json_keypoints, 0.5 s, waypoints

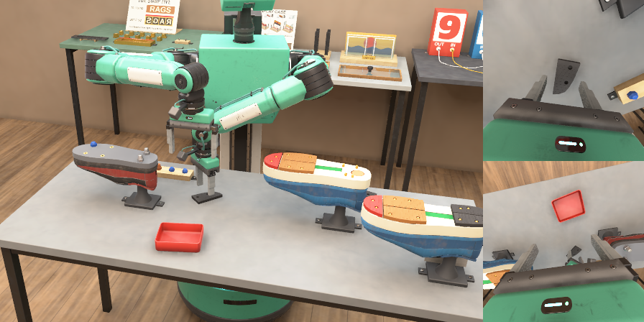R 652 -155 283, 1 0 -100, -24 -97 0, 110. L 439 -131 48, 0 1 -100, -85 -52 -1, 66. Base. Camera 1942 -64 907, -89 3 -45, 2 100 2
{"right": {"points": [651.5, -154.9, 402.9, 667.7, -92.4, 282.7, 636.7, -218.4, 283.1]}, "left": {"points": [438.9, -132.4, 167.6, 402.3, -153.8, 47.4, 475.7, -108.6, 47.9]}, "base": [0.0, 0.0, 0.000]}

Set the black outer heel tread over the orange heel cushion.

{"right": {"points": [651.4, -154.5, 402.8, 667.6, -92.1, 282.5, 637.0, -218.5, 283.1]}, "left": {"points": [437.8, -137.3, 139.2, 400.9, -158.4, 19.0, 474.5, -113.5, 19.4]}, "base": [0.0, 0.2, 0.000]}
